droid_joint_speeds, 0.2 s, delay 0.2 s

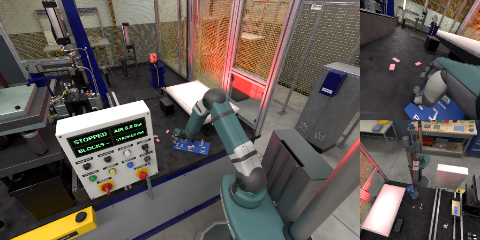R joints 64 42 114 -27 32, 353 -521 29, 41 -12 -90, 2 -99 14, 15, tips 17 26 107, 18 69 108, 6 43 74. Torso joints 646. Base. Camera 357 414 871, -5 -81 -58, -100 7 -1

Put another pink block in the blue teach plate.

[-0.18, 0.36, -0.63, 0.15, 0.74, 0.84, 0.000, 0.000, 0.000, 0.000, 0.000, 0.000, 0.000, 0.000, 0.000, 0.000, 0.000, 0.000, 0.00]
